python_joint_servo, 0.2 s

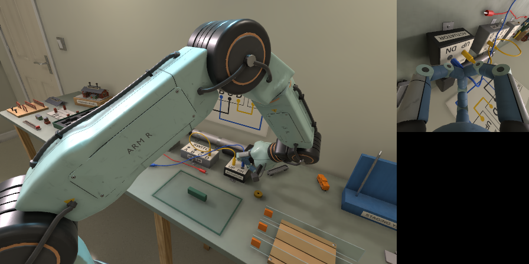R joints 30 45 88 60 66 -136, 550 -114 938, 31 69 -66, 25 61 75, 1, tips 0 -6 130, 8 4 133, -9 4 133. Torso joints 284. Base. Camera -55 -287 1391, 74 45 -49, 53 -85 2
arm.servo_j([0.525, 0.777, 1.528, 1.047, 1.154, -2.366])
arm.gripper.move(0.001)
arm.move_thumb(0.000, -0.006, 0.130)
arm.move_index(0.008, 0.004, 0.133)
arm.move_middle(-0.009, 0.004, 0.133)
torso.move(0.284)
base.move(0.000, 0.000, 0.000)

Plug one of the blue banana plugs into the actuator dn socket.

arm.servo_j([0.524, 0.792, 1.513, 1.039, 1.157, -2.354])
arm.gripper.move(0.000)
arm.move_thumb(0.000, 0.003, 0.123)
arm.move_index(-0.010, -0.005, 0.117)
arm.move_middle(0.009, -0.005, 0.117)
